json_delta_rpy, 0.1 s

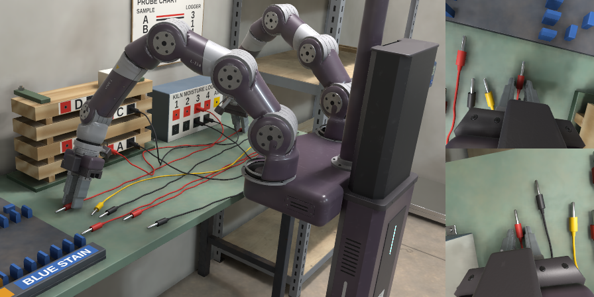R 489 -331 16, 1 -37 -93, -100 -4 1, 24. L 456 449 16, -2 37 -93, 100 4 0, 24. Base. Camera -514 1204 651, 53 -76 -37, -80 -60 7

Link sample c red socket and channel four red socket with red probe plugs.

{"right": {"position": {"x": 0.0, "y": -0.8, "z": -0.6}, "grip": 0.00}, "left": {"position": {"x": 0.5, "y": -0.2, "z": -0.2}, "rotation": {"roll": -0.1, "pitch": 0.0, "yaw": 0.5}, "grip": 0.00}}
